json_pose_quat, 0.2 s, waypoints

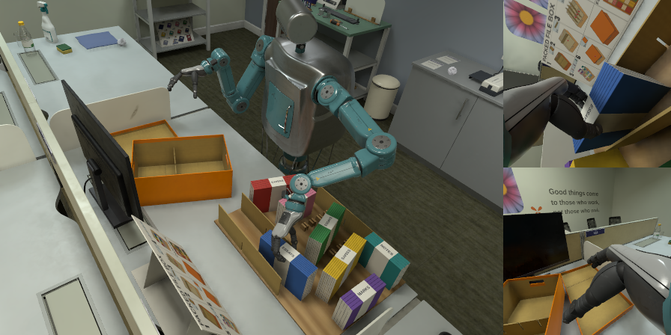R 495 -222 1062, 56 45 -70, 71 -69 12, 96, tips 15 -12 123, 21 106 124, 4 106 125. L 452 588 898, -10 44 -89, -97 -26 -2, 47, tips 16 -17 125, 21 -79 125, 4 -80 125. Base. Camera 957 1132 1862, -40 -64 -65, -88 48 7
{"right": {"position": [0.495, -0.222, 1.062], "rotation": [0.098, -0.838, -0.382, -0.377], "gripper": 0.096, "thumb": [0.015, -0.012, 0.123], "index": [0.021, 0.106, 0.124], "middle": [0.004, 0.106, 0.125]}, "left": {"position": [0.452, 0.588, 0.898], "rotation": [0.149, -0.772, 0.591, 0.180], "gripper": 0.047, "thumb": [0.016, -0.017, 0.125], "index": [0.021, -0.079, 0.125], "middle": [0.004, -0.080, 0.125]}, "base": [0.000, 0.000, 0.000]}

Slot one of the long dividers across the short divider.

{"left": {"gripper": 0.050, "thumb": [0.016, -0.015, 0.125], "index": [0.021, -0.081, 0.125], "middle": [0.004, -0.082, 0.126]}}
